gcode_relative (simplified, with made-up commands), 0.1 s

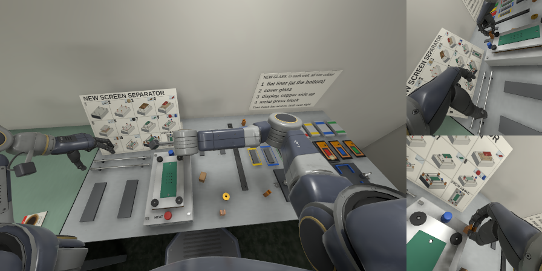R 443 35 110, 0 1 -100, 100 -1 0, 12, tips 15 33 125, 23 60 125, 6 59 126, -10 40 64, -21 39 58. L 393 360 172, 0 0 -100, -65 76 0, 86, tips 15 4 125, 23 -97 126, 7 -97 125, -10 -40 66, -22 -39 60. Base. Head -6 52. Camera 108 -6 622, 62 -6 -78, -10 -99 0

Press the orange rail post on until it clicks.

T1 G91 G1 X-0.1 Y1.0 Z1.2 A0.0 B0.0 C0.0 S0.0
T1 M100 (ring) 0.0 1.0 -0.2
T1 M100 (little) -0.4 1.0 -1.5
T2 G91 G1 X0.0 Y0.0 Z0.0 A0.0 B0.0 C0.0 S86.0
